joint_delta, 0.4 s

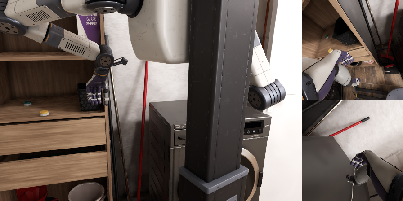R joints -26 13 23 114 16 -28 -13, 422 -449 958, 40 -33 -85, 90 -2 43, 36, tips 15 21 124, 21 72 126, 4 72 125, -12 73 122, -27 75 109. L joints 82 36 -118 121 35 -73 110, 441 108 1000, -12 -3 -99, -99 -11 13, 60, tips 15 -10 124, 21 -84 125, 4 -84 125, -12 -85 122, -27 -83 111. Torso joints 887. Base. Camera -484 448 1263, 81 -53 -26, -54 -84 0

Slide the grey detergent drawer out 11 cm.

R500500501500500500500501t500500500i500500500m500501500r500499500l500500500 L500499500501498498502500t500500500i500500500m500500500r500500500l499497498 B521561427
